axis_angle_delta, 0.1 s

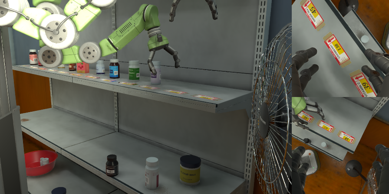R 657 -47 764, 16 44 -89, 96 -28 3, 126, tips 18 -74 147, 18 74 147, -18 74 147, -18 -74 147. L 584 174 552, 30 -17 -94, -95 -11 -29, 89, tips 18 53 147, 18 -52 147, -18 -52 147, -18 52 147. Camera 480 -1010 688, 1 98 -22, 100 -1 0

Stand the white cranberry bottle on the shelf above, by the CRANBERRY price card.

right position: 0.0 0.0 0.0; rotation: 0.07 -0.94 -0.33 0.1
left position: -3.2 -2.3 -0.9; rotation: 0.52 -0.42 -0.74 9.5; gripper: 6.6; thumb: 0.0 -0.9 0.1; index: 0.0 2.2 -0.1; middle: 0.0 2.2 -0.1; ring: 0.0 -2.2 -0.1
